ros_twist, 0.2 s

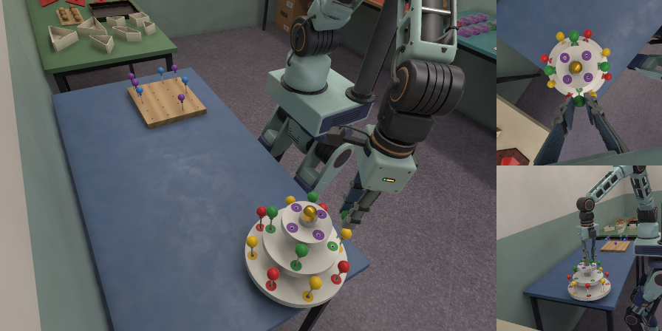R 267 447 231, 3 -3 -100, -60 -80 1, 24. Base. Camera 648 637 701, -40 -59 -70, -86 51 7

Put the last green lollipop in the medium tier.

twist: {linear: {x: 0.000, y: -0.001, z: -0.053}, angular: {x: 0.00, y: 0.00, z: 0.00}}
gripper: {position: 0.021}
cmd_vel: {linear: {x: 0.000, y: 0.000}, angular: {z: 0.00}}
